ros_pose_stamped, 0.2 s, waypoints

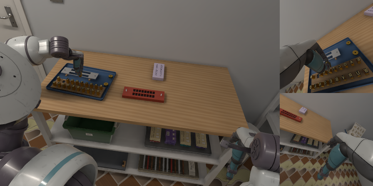R 469 -595 237, 0 0 -100, 100 0 0, 119, tips 21 -13 152, 30 130 154, 6 130 155. L 706 257 115, 0 0 -100, -94 -34 0, 0, tips 21 -44 153, 24 -74 155, 9 -55 79. Base. Camera 20 -418 831, 67 27 -69, 43 -90 6
right_pose: {position: {x: 0.4692, y: -0.5955, z: 0.2374}, orientation: {x: -0.707, y: -0.707, z: 0.001, w: 0.000}}
right_gripper: {position: 0.1190}
right_thumb: {thumb_x: 0.0213, thumb_y: -0.0135, thumb_z: 0.1519}
right_index: {index_x: 0.0299, index_y: 0.1296, index_z: 0.1536}
right_middle: {middle_x: 0.0057, middle_y: 0.1303, middle_z: 0.1545}
left_pose: {position: {x: 0.7058, y: 0.2572, z: 0.1152}, orientation: {x: 0.819, y: -0.573, z: 0.000, w: 0.002}}
left_gripper: {position: 0.0004}
left_thumb: {thumb_x: 0.0210, thumb_y: -0.0436, thumb_z: 0.1530}
left_index: {index_x: 0.0239, index_y: -0.0739, index_z: 0.1549}
left_middle: {middle_x: 0.0085, middle_y: -0.0549, middle_z: 0.0793}
base: {forward: 0.0000, left: 0.0000, turn_left: 0.000}

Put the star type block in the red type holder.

right_pose: {position: {x: 0.4691, y: -0.5956, z: 0.2373}, orientation: {x: -0.707, y: -0.707, z: 0.000, w: 0.000}}
right_thumb: {thumb_x: 0.0213, thumb_y: -0.0134, thumb_z: 0.1520}
left_pose: {position: {x: 0.7224, y: 0.2067, z: 0.1152}, orientation: {x: 0.821, y: -0.571, z: 0.001, w: 0.001}}
left_gripper: {position: 0.0005}
left_thumb: {thumb_x: 0.0231, thumb_y: -0.0605, thumb_z: 0.1478}
left_index: {index_x: 0.0266, index_y: -0.0563, index_z: 0.1486}
left_middle: {middle_x: 0.0085, middle_y: -0.0549, middle_z: 0.0792}
base: {forward: 0.0000, left: 0.0003, turn_left: 0.000}
